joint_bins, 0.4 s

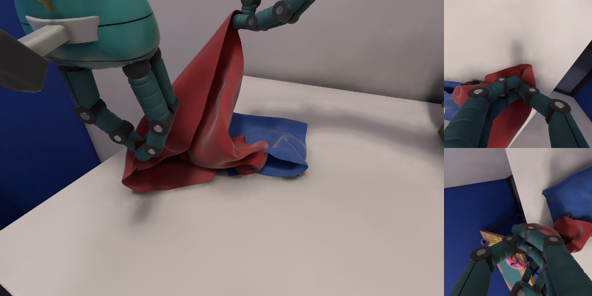R joints 114 35 -102 86 145 -30 149, 477 144 174, 1 71 -71, -26 -68 -69, 0, tips 0 3 142, 12 0 146, -12 3 148. L joints 65 67 -57 142 73 -95 14, 320 198 68, 17 4 -98, -30 95 -1, 0, tips 0 7 146, 12 -5 146, -12 -4 147. Torso joints 481. Base. Head 26 35. Camera 187 38 193, 73 36 -58, 44 -90 0

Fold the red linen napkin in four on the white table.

133 139 127 142 127 129 132 0 128 128 128 128 128 128 128 128 128 134 142 138 123 151 135 83 0 128 128 128 128 128 128 128 128 128 128 128 128 128 128 128
